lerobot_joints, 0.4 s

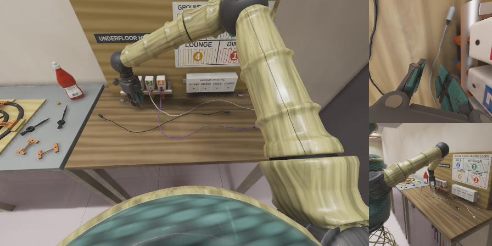R joints 115 8 55 87 -66 -64 13, 784 99 57, 7 -6 -100, 81 -58 9, 34. Torso joints 599. Base. Head -12 49. Camera 127 -17 594, 64 -14 -76, -22 -98 0
{"j1.pos": 114.6, "j2.pos": 8.0, "j3.pos": 54.6, "j4.pos": 87.4, "j5.pos": -66.3, "j6.pos": -64.2, "j7.pos": 12.8, "grip.pos": 30, "t1.pos": 599.0, "forward.pos": 0.0, "left.pos": 0.0, "turn_left.pos": 0.0, "pan.pos": -12.4, "tilt.pos": 49.3}

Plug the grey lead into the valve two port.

{"j1.pos": 114.1, "j2.pos": 8.0, "j3.pos": 54.2, "j4.pos": 87.5, "j5.pos": -66.7, "j6.pos": -63.5, "j7.pos": 12.9, "grip.pos": 30, "t1.pos": 598.9, "forward.pos": 0.0, "left.pos": 0.0, "turn_left.pos": 0.0, "pan.pos": -12.3, "tilt.pos": 49.3}
